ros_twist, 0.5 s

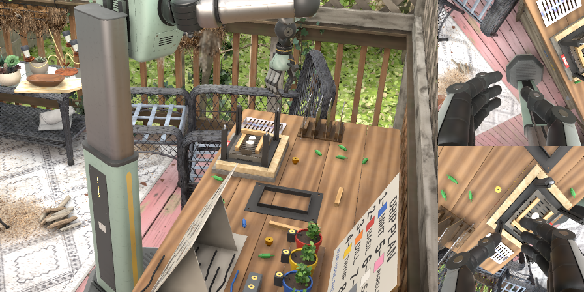R 460 -300 300, -1 0 -100, -97 22 1, 28, tips 0 -24 145, 23 22 147, 0 22 146, -23 22 147. L 402 178 421, 0 0 -100, -13 -99 0, 28, tips 0 24 145, 23 -22 147, 0 -22 147, -23 -22 147. Base. Camera -1057 -1582 1113, 60 64 -47, 73 -68 2

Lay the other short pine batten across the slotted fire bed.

right_twist: {linear: {x: -0.031, y: -0.171, z: -0.106}, angular: {x: -0.01, y: 0.00, z: -0.42}}
right_gripper: {position: 0.028}
right_thumb: {thumb_x: 0.000, thumb_y: 0.000, thumb_z: 0.000}
right_index: {index_x: 0.000, index_y: 0.000, index_z: 0.000}
right_middle: {middle_x: 0.000, middle_y: 0.000, middle_z: 0.000}
right_ring: {ring_x: 0.000, ring_y: 0.000, ring_z: 0.000}
left_twist: {linear: {x: -0.001, y: -0.001, z: 0.000}, angular: {x: 0.00, y: 0.00, z: 0.00}}
left_gripper: {position: 0.028}
left_thumb: {thumb_x: 0.000, thumb_y: 0.000, thumb_z: 0.000}
left_index: {index_x: 0.000, index_y: 0.000, index_z: 0.000}
left_middle: {middle_x: 0.000, middle_y: 0.000, middle_z: 0.000}
left_ring: {ring_x: 0.000, ring_y: 0.000, ring_z: 0.000}
cmd_vel: {linear: {x: 0.000, y: 0.000}, angular: {z: 0.000}}
